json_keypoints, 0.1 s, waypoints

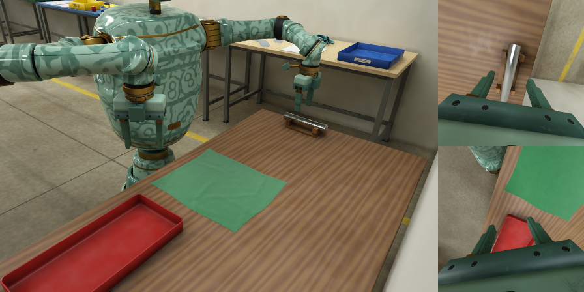R 423 -300 168, 0 0 -100, 72 69 0, 67. L 466 360 94, 0 0 -100, -5 100 0, 68. Base. Camera 1047 -684 571, -60 62 -50, 71 70 2
{"right": {"points": [422.5, -299.9, 287.7, 391.2, -330.3, 167.8, 454.1, -270.3, 167.7]}, "left": {"points": [466.1, 360.2, 214.1, 463.5, 404.2, 94.1, 467.7, 316.3, 94.1]}, "base": [0.0, 0.0, 0.000]}

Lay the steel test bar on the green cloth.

{"right": {"points": [422.3, -300.0, 288.2, 390.9, -330.3, 168.3, 453.9, -270.3, 168.2]}, "left": {"points": [479.9, 359.0, 175.6, 480.0, 399.9, 55.6, 480.1, 317.9, 55.6]}, "base": [0.0, 0.0, 0.001]}
